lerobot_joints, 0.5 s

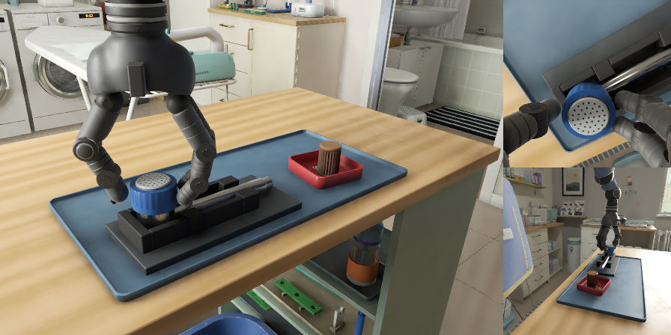R joints 137 0 -117 112 -48 34 -20, 573 178 82, 0 -1 -100, -73 -69 1, 57, tips 0 -40 176, 15 39 178, -15 39 178. Torso joints 464. Camera 208 477 321, 54 -73 -42, -80 -60 2
{"j1.pos": 136.5, "j2.pos": 0.1, "j3.pos": -117.5, "j4.pos": 111.9, "j5.pos": -47.7, "j6.pos": 33.8, "j7.pos": -20.3, "grip.pos": 37, "thumb_x.pos": 0.0, "thumb_y.pos": -40.2, "thumb_z.pos": 176.4, "index_x.pos": 15.2, "index_y.pos": 39.1, "index_z.pos": 177.7, "middle_x.pos": -15.2, "middle_y.pos": 38.9, "middle_z.pos": 177.8, "t1.pos": 464.0}

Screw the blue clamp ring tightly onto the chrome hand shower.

{"j1.pos": 141.5, "j2.pos": -2.4, "j3.pos": -123.2, "j4.pos": 112.6, "j5.pos": -38.2, "j6.pos": 35.7, "j7.pos": -72.2, "grip.pos": 32, "thumb_x.pos": 0.0, "thumb_y.pos": -35.2, "thumb_z.pos": 176.4, "index_x.pos": 15.2, "index_y.pos": 35.1, "index_z.pos": 177.7, "middle_x.pos": -15.2, "middle_y.pos": 34.0, "middle_z.pos": 177.8, "t1.pos": 464.9}
